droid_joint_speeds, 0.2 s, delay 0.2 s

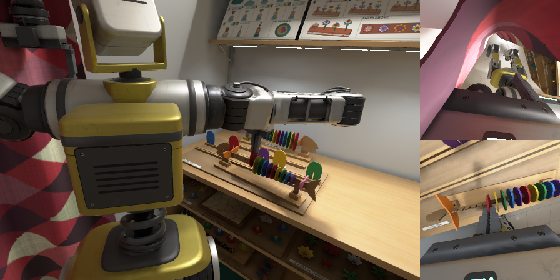R joints 102 96 -108 121 -94 86 82, 307 -414 153, 0 0 -100, -84 -55 0, 3. L joints 17 133 37 130 157 -95 52, 186 212 433, 0 0 -100, 0 -100 0, 110. Torso joints 440. Base. Camera -441 -54 520, 90 -21 -38, -21 -98 3

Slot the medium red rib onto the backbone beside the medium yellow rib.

[-0.09, -0.04, -0.07, -0.04, -0.07, -0.15, 0.01, 1.00, 0.00, 0.00, 0.00, 0.00, 0.00, 0.00, 0.00, 0.00, 0.000, 0.000, 0.000, 0.00]
